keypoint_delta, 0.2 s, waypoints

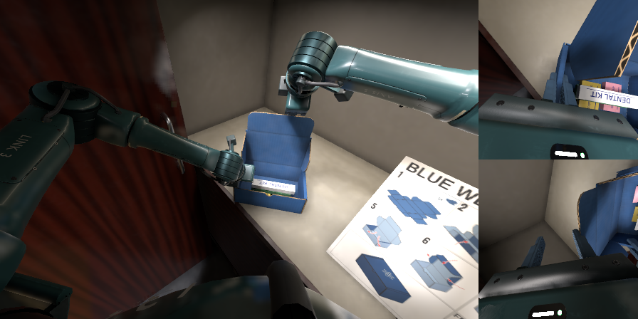R 148 226 481, 15 68 72, -14 73 -66, 55. L 1 466 434, 14 79 60, 98 -1 -21, 9. Base. Head 12 42. Camera 524, 0 67 74, 100 0 0

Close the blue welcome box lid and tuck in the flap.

R496505481501497502499503496 L500500500492500501509500498 B500500500
